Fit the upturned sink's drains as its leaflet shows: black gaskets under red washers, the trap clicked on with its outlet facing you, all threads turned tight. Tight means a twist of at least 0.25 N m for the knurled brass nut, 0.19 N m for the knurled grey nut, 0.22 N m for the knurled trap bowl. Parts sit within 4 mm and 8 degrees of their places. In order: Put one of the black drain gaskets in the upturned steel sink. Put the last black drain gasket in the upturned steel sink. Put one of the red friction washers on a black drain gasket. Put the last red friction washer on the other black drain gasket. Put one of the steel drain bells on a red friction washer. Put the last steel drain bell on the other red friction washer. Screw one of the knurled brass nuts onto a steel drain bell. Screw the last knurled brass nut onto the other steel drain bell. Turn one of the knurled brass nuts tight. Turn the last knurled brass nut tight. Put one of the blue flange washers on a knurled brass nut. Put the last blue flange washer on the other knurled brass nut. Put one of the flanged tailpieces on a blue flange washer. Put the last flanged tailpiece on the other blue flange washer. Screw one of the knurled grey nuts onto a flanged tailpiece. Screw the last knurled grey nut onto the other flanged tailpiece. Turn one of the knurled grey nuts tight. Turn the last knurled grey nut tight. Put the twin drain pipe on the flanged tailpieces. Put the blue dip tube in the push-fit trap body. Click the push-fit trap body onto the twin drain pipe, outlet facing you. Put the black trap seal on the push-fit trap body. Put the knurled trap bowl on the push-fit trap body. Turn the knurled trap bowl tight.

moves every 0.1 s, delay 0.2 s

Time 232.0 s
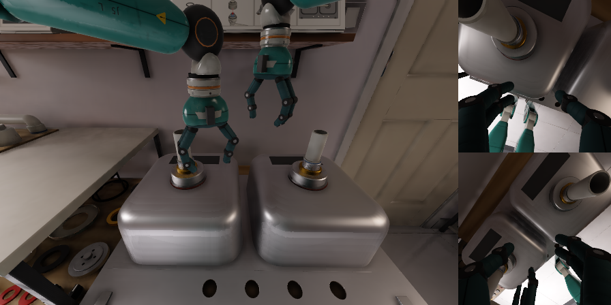C530 R523526351500600500570500429065t500458645i512541647m488541646e572466293 L490548327500600499594500533065t500542646i512459647m488460646e426473292 E500530

hold
hold
B500502500
B500503500
B500505500
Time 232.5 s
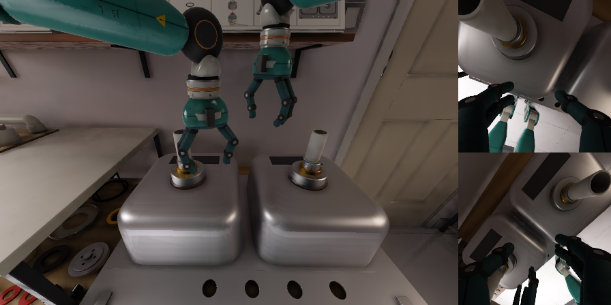C530 R523526351500600500570501429065t500458645i512541647m488541646e572467293 L490548327500600500594500533065t500542646i512459647m488460646e426474291 E500530

B500506500
B500508500
B500510500
B500511500
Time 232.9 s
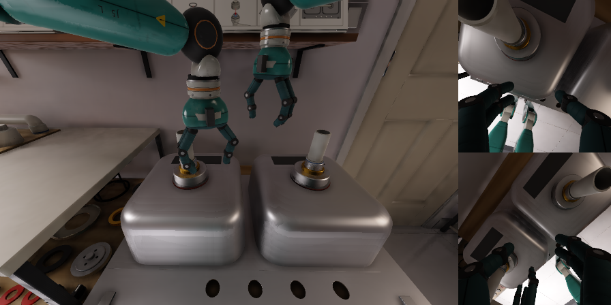C530 R523526351500600500570501429065t500458645i512541647m488541646e572467293 L490548327500600500594500533065t500542646i512459647m488460646e426474291 E500530

B500512500
B500514500
B500516500
B501517500
